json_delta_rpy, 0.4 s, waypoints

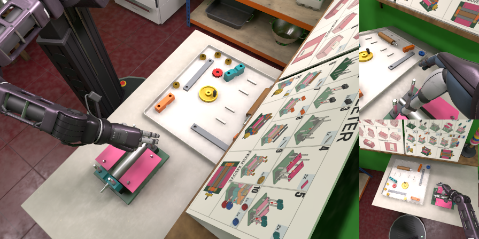R 310 -473 168, 12 45 -88, 97 -24 1, 81, tips 12 -11 103, 20 89 104, 6 89 105, -9 34 54, -18 33 49. Base. Camera 489 -757 802, -10 47 -88, 99 13 -4

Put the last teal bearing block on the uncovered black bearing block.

{"arm": {"position": {"x": 93.2, "y": 120.2, "z": -13.4}, "rotation": {"roll": -0.9, "pitch": 0.6, "yaw": 18.3}, "thumb": {"thumb_x": 0.1, "thumb_y": 0.7, "thumb_z": 0.8}, "index": {"index_x": 0.0, "index_y": 0.2, "index_z": 0.2}, "middle": {"middle_x": 0.0, "middle_y": 0.2, "middle_z": 0.0}, "ring": {"ring_x": 0.0, "ring_y": -0.3, "ring_z": 0.7}, "little": {"little_x": 0.5, "little_y": -0.1, "little_z": 0.6}}, "base": {"forward": 0.0, "left": 0.1, "turn_left": 0.0}}
